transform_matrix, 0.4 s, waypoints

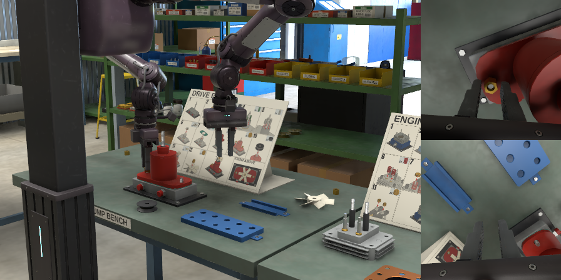R 285 -221 162, -1 0 -100, -83 56 1, 20. L 258 75 77, 0 0 -100, -42 -91 0, 26. Base. Camera -908 -1270 574, 71 66 -23, 68 -74 -1
right matrix: -0.562 -0.827 -0.005 0.285 -0.827 0.562 0.002 -0.221 0.001 0.006 -1.000 0.162; gripper: 0.020
left matrix: 0.905 -0.424 -0.002 0.258 -0.424 -0.905 0.004 0.075 -0.004 -0.003 -1.000 0.077; gripper: 0.026
base: 0.000 0.000 0.000

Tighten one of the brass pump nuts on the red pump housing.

right matrix: -0.562 -0.827 -0.005 0.285 -0.827 0.562 0.002 -0.221 0.001 0.005 -1.000 0.162
left matrix: 0.920 0.391 -0.004 0.258 0.391 -0.920 0.003 0.075 -0.003 -0.005 -1.000 0.076
